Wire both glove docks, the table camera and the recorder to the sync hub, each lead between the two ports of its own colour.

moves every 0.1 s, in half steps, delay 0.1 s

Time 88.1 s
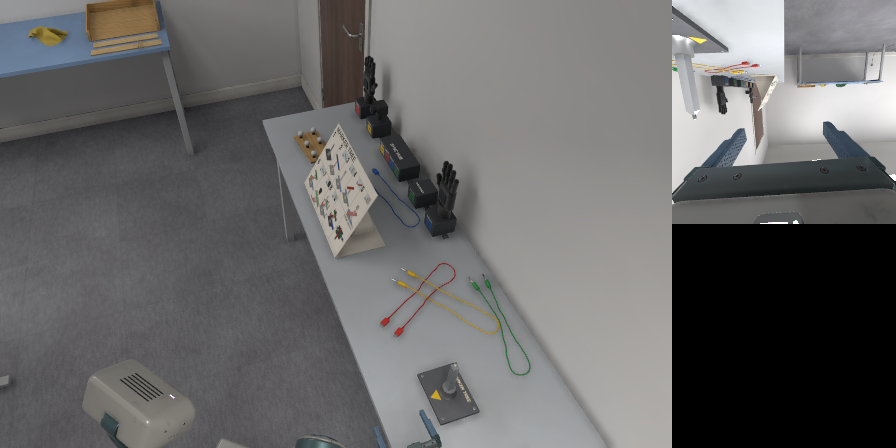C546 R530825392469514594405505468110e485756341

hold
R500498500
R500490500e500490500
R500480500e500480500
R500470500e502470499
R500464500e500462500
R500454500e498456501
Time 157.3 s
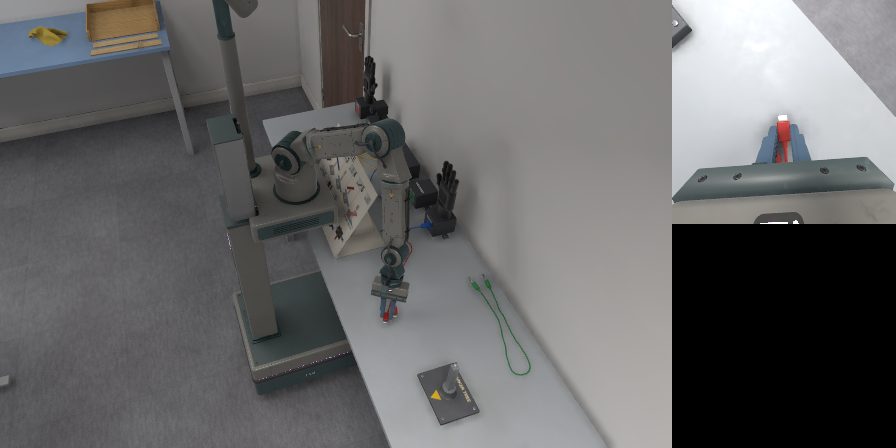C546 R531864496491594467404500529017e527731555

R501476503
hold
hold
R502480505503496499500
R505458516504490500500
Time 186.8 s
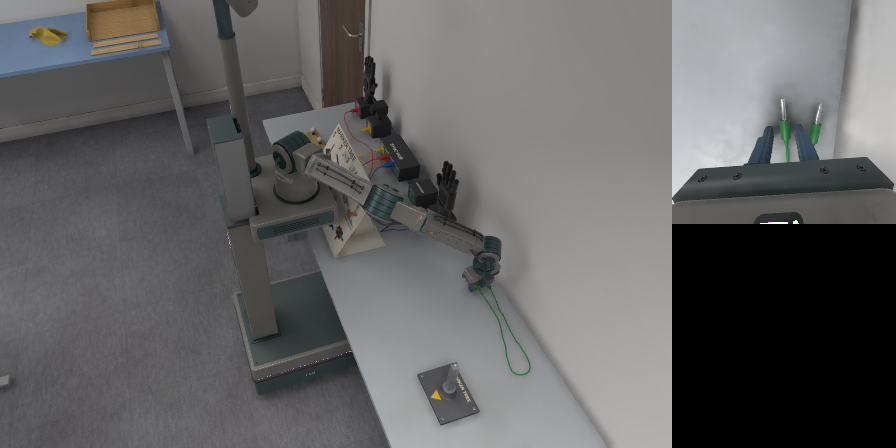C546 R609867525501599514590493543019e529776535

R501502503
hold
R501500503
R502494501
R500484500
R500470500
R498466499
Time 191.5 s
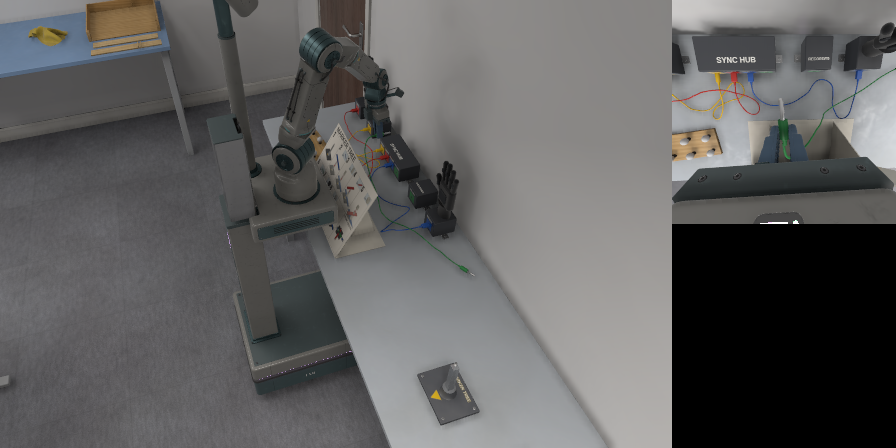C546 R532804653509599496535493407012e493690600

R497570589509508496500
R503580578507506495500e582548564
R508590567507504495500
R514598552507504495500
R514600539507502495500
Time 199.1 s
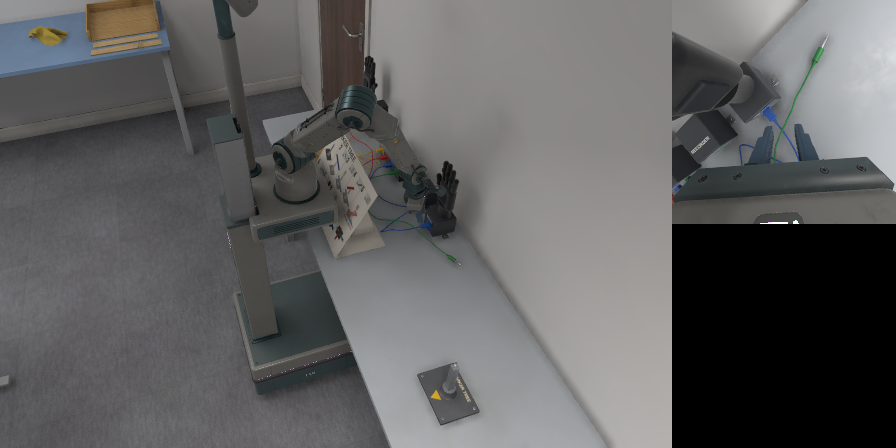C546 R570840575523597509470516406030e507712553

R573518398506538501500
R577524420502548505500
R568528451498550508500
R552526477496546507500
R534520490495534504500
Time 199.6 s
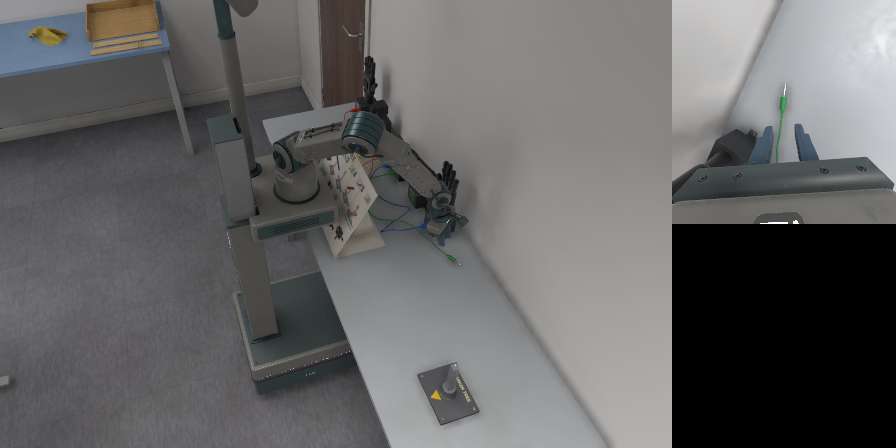C546 R587846557521598502436515425030e517723549

R520510497496520503500e526510520
R507504499
hold
hold
R504516502497500501500
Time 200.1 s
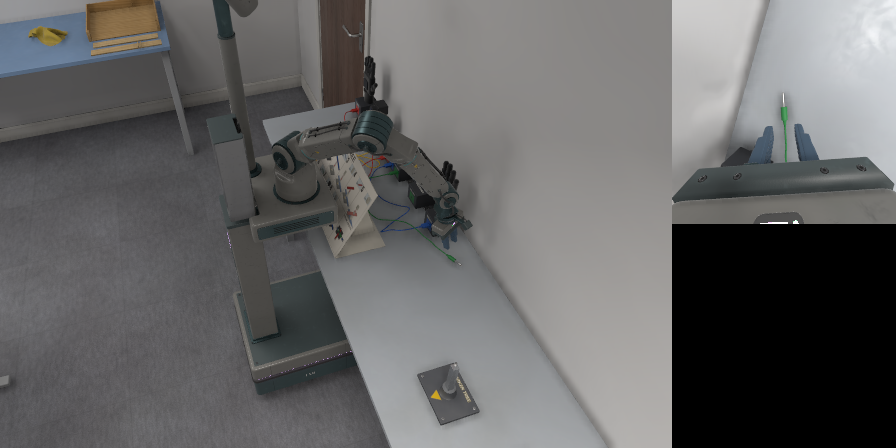C546 R590848556520598499429513431030e520725552

R506532501495502504500
R512550504495504506500
R512556504495504506500
R508554502495502504500
R506544501496502503500
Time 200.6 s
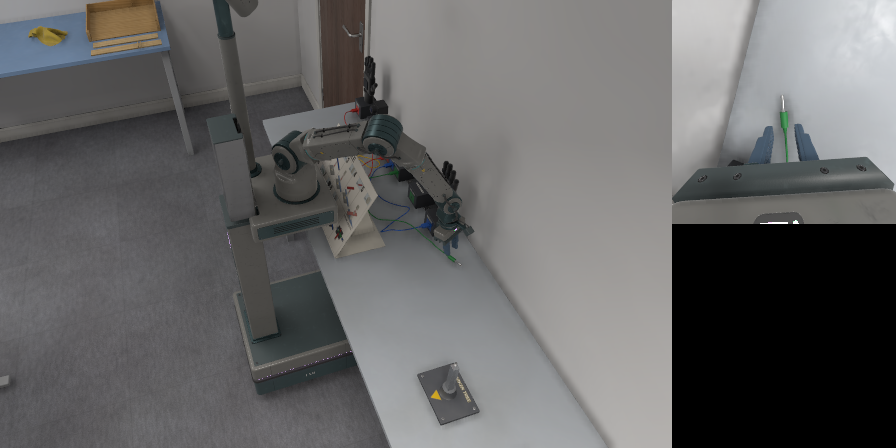C546 R592859557516599494427507432030e529732556

R504536500
R504532500497500501500
R501526498
R500518500
R500508500
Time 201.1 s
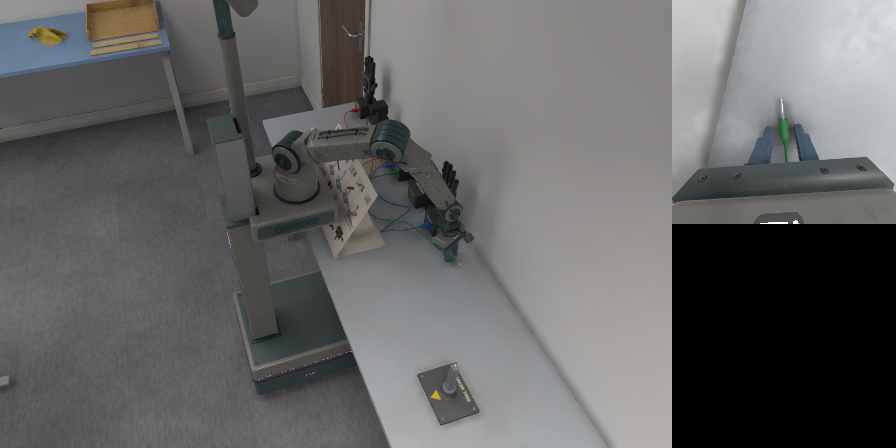C546 R593867557515599492427506432030e534738558

hold
R500502500500500500470
hold
hold
hold
R500500500
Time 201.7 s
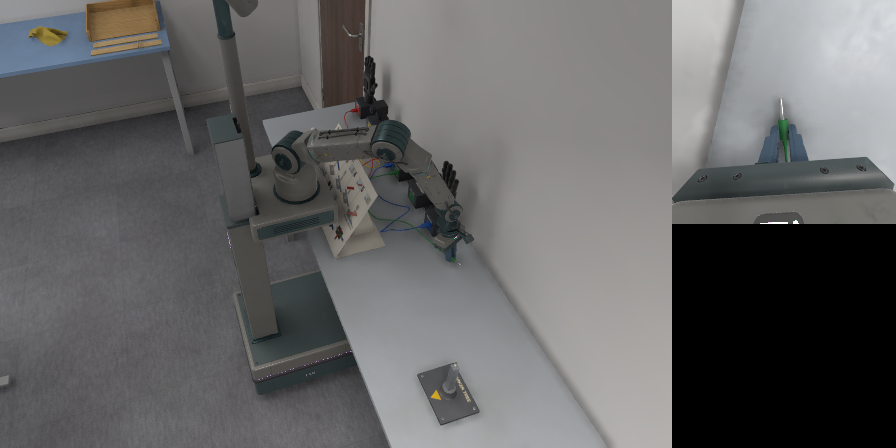C546 R593867557515599492427506432012e534738558

R500492500
R500482500e489490490
R498472499
R497466501
R499476502
hold
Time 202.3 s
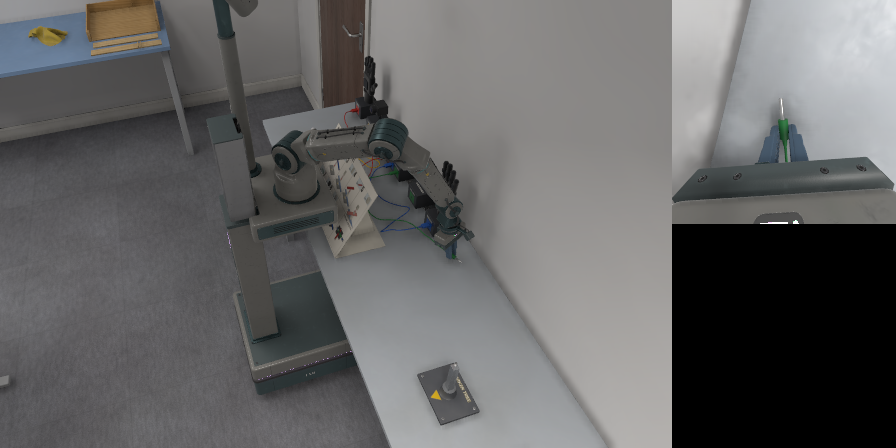C546 R593861557515599492427506432012e531734557

hold
hold
hold
R497480501
R493458501502498501500
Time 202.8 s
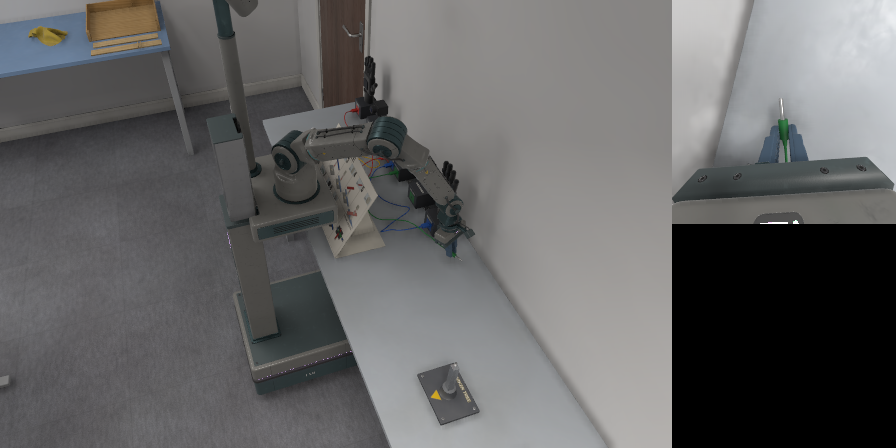C546 R592860557515599492427506432012e530733557

R479434501502496501500
R465424502504492502500
R447416507505486503500
R433418513506480505500e420438477
R426430527504468505500e422444485
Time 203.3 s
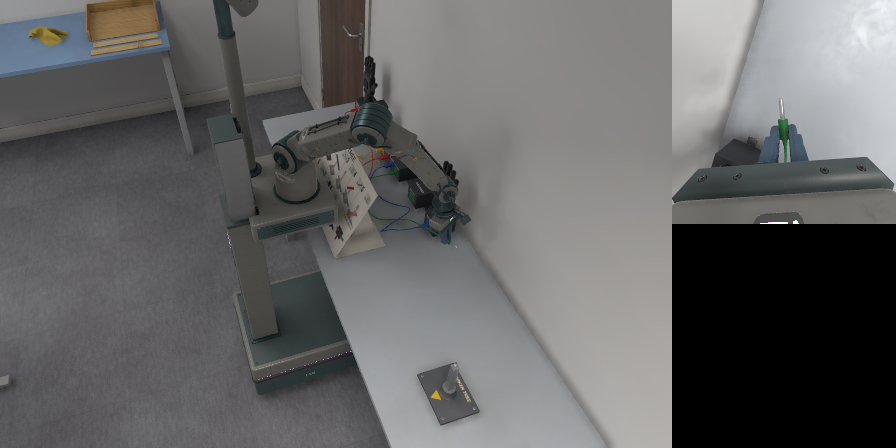C546 R582841558514599497434507425012e515718554

R428444544501458503500e432450497
R444468566497450501500
R457488584493444501500
R469504596490444502500
R471510604490446502500
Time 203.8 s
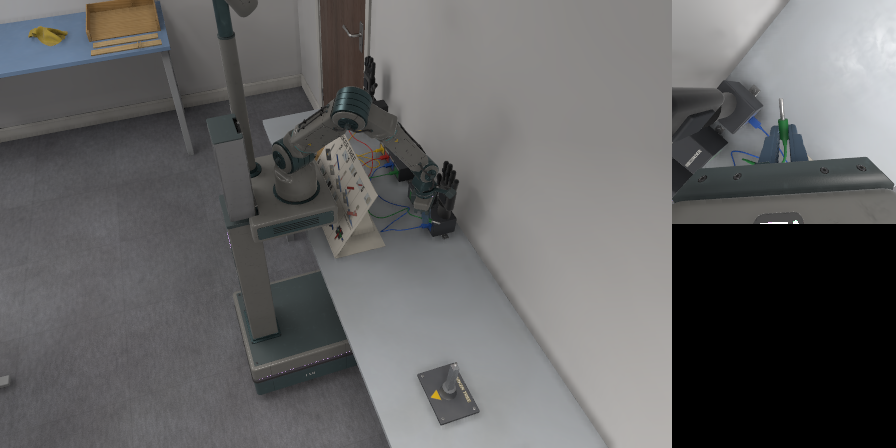C546 R568833576513599499473503404012e507708560

R470516606493448501500e526494545
R470520603496450500500e528498541
R470526599499452497500e532502543
R469534592502456496500e534504549
R472536573503466495500e532508548
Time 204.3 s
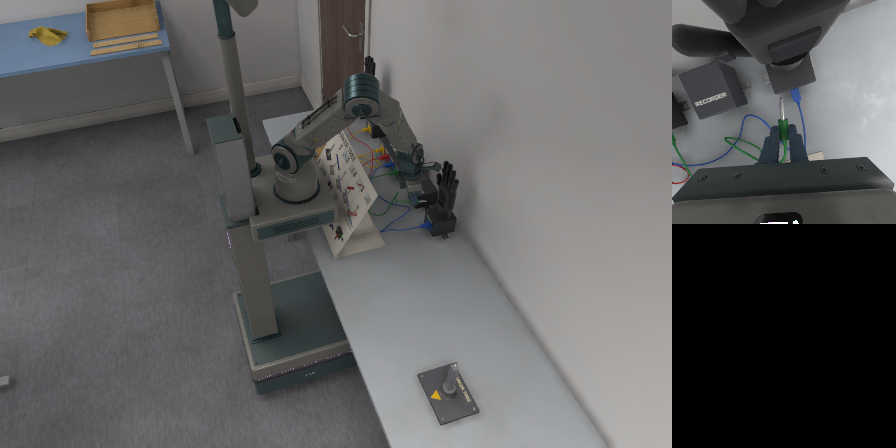C546 R560839602514599502517499401012e515707572

R478534552503476495500
R486526531502486496500
R494516517503492499500
R496508507
hold
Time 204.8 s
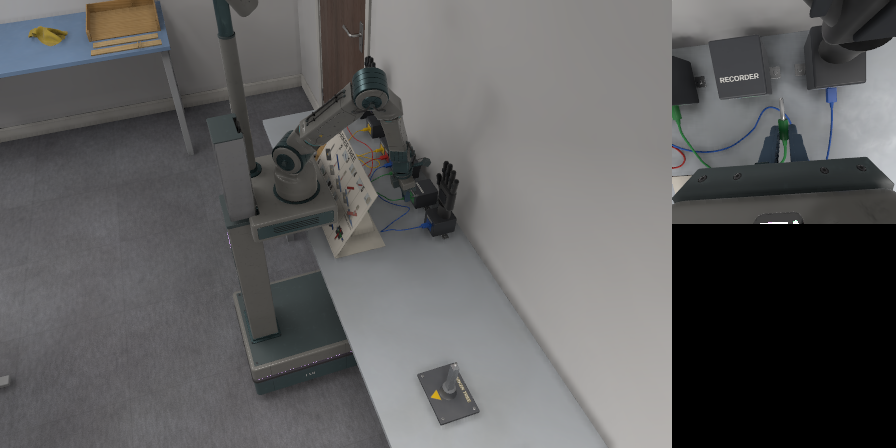C546 R557845610516599506530501404013e519709579

hold
hold
hold
hold
hold
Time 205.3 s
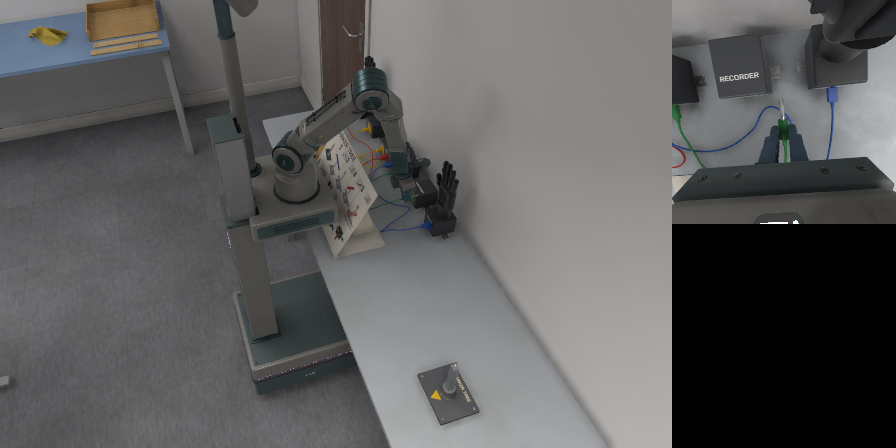C546 R557845610516599506529501404013e519709579

hold
R496514512
R493526523499498497500e523510543
R490536533e531518549
R487538534498498499500e535526533
R487542534e540536514
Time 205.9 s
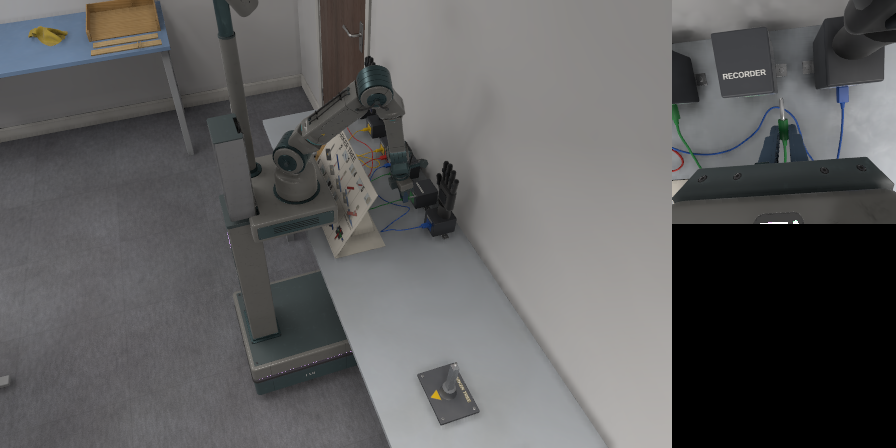C546 R555851615517598505531500405012e525712588

R488540537500498500500
R489538535
R491534531
R500524522
R510512516
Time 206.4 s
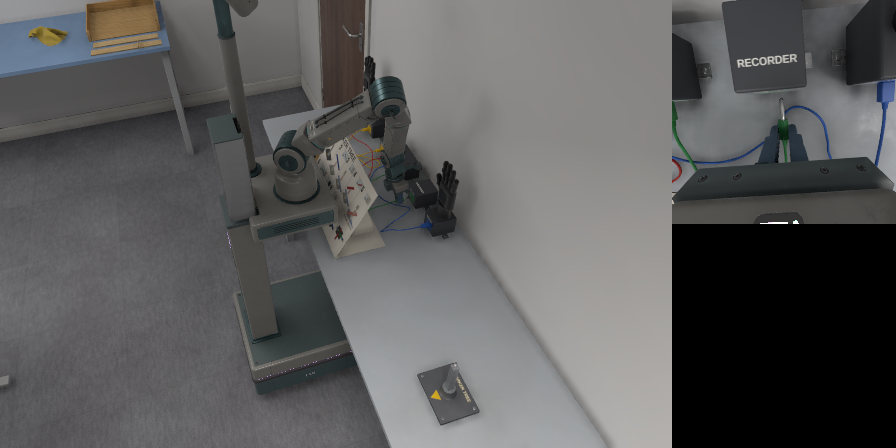C546 R552861624517598505532500405012e535723587

R516504508
R517500506
R520500506
R521500506
R521500506
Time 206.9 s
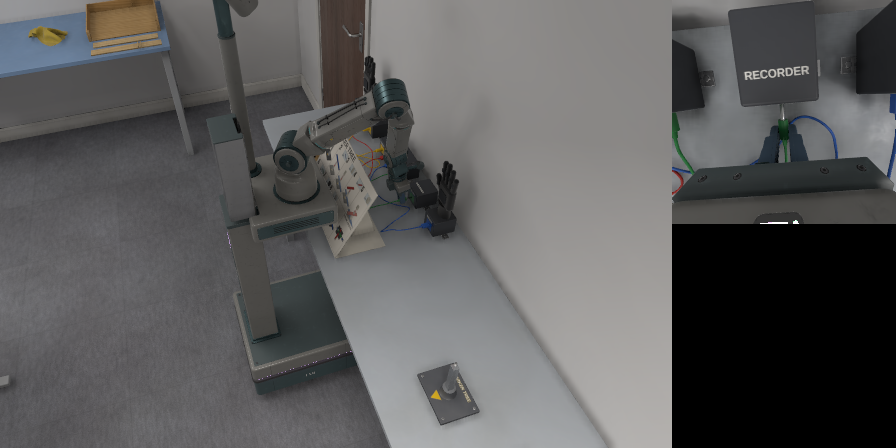C546 R557862626516598505532500405013e535723591

R525498508
R530498511500498496500
R533498510501498494500
R537500512502500492500
R540500514505500491500
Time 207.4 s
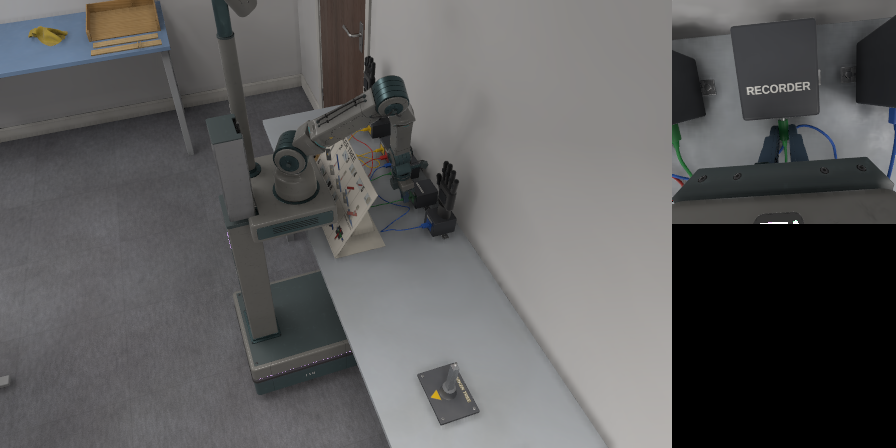C546 R560862627516599505532499405013e536723593

R535498511
R525498508
R512498504500500496500
R502500501499500497500
R496500500500500500500
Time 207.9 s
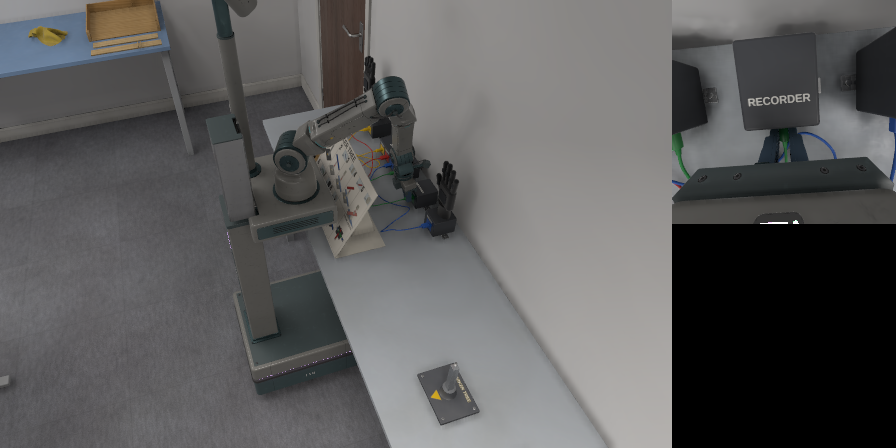C546 R562862628517598505532499405013e536724593

R492500498
R492500498499500502500
hold
hold
hold
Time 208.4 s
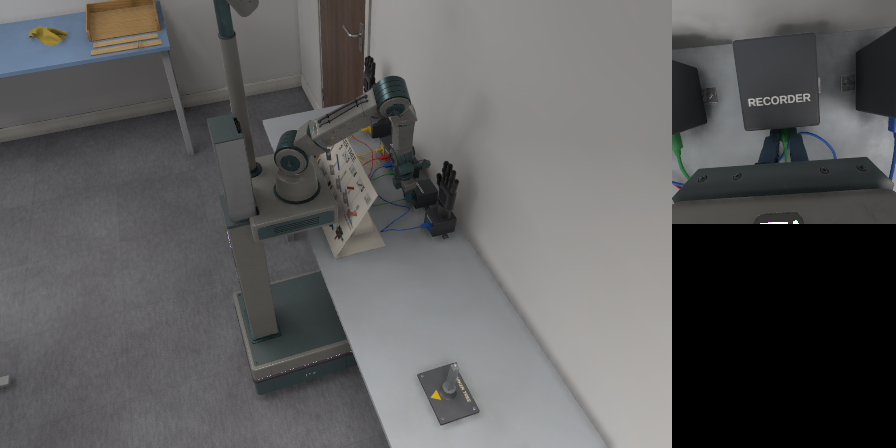C546 R562862628517598505532499405013e536723593

R498500499500500500500
hold
hold
hold
R500500500
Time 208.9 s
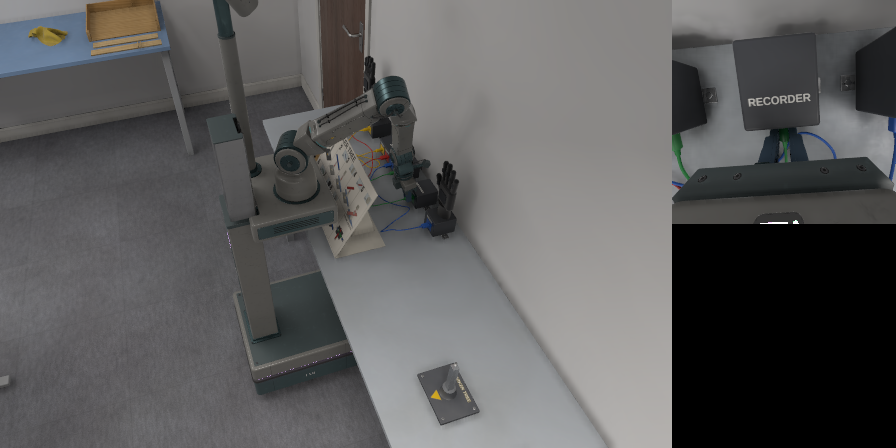C546 R562862628517598505532499405013e536724593

hold
hold
hold
R500500500500500500517
hold
hold
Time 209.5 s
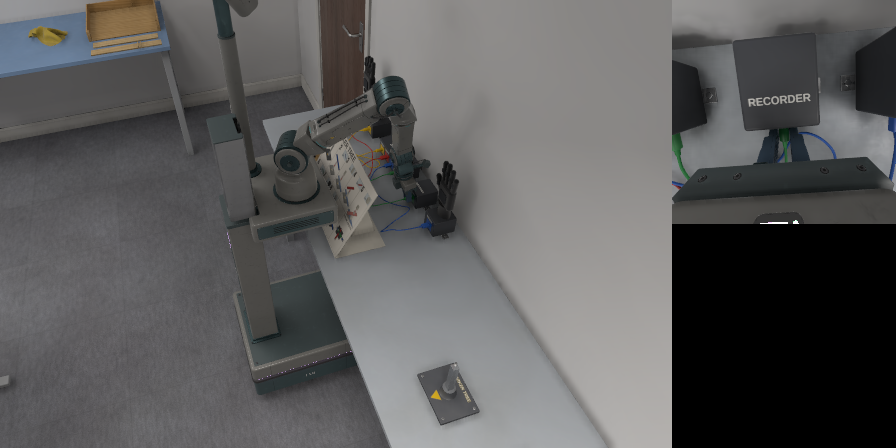C546 R562862628517598505532499405030e536724593

hold
R498494499
R492474498
R485450494
R477418493
R469394491501498498500
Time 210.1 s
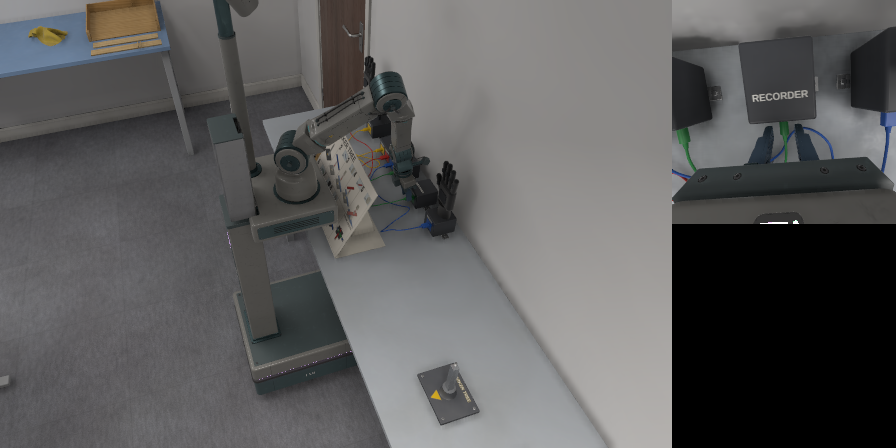C546 R560855627517598505532499405030e528714593

R463376490503498495500
R460372486504500493500
R460378486503500495500
R463394488501500494500
R472420493
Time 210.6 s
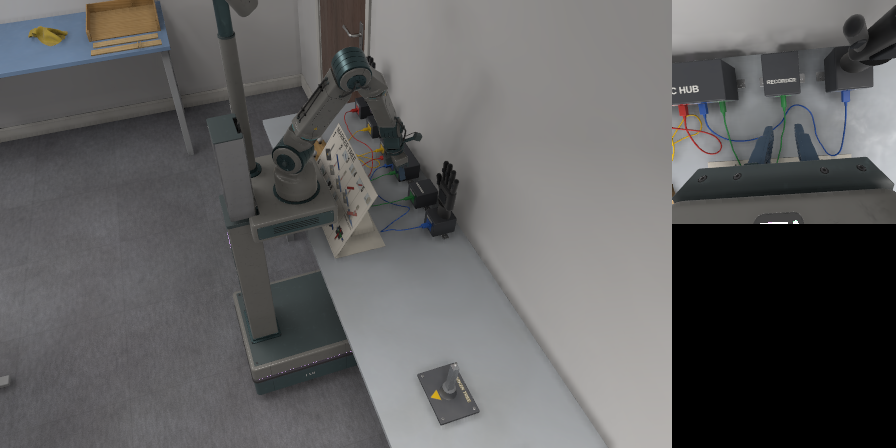C546 R550823624522597507532499405030e496693586

R481448497501500498500e437478488
R494476499
hold
R500500500
hold
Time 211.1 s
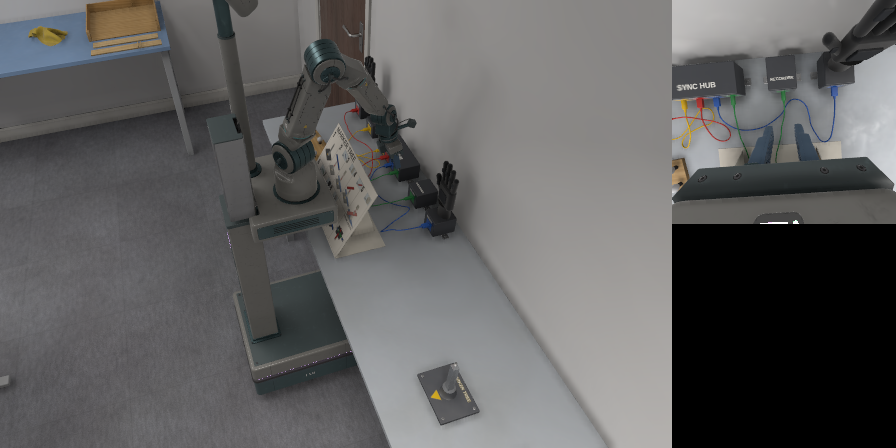C546 R547814623524597507532499405030e488690585

hold
hold
hold
hold
hold
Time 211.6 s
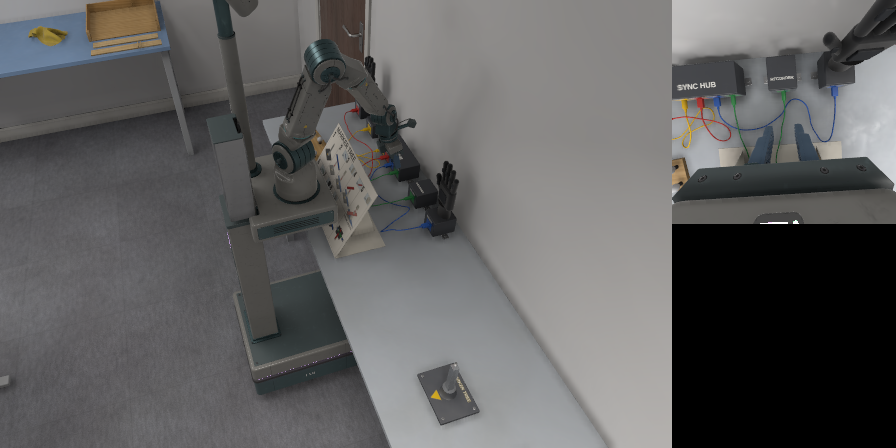C546 R547814623524597507532499405030e488690585

hold
hold
hold
hold
hold
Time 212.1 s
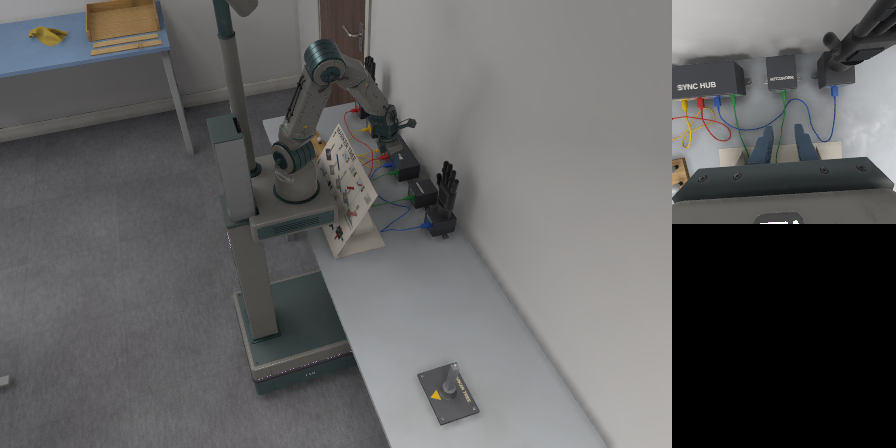C546 R547814623524597507532499405030e488690585

done
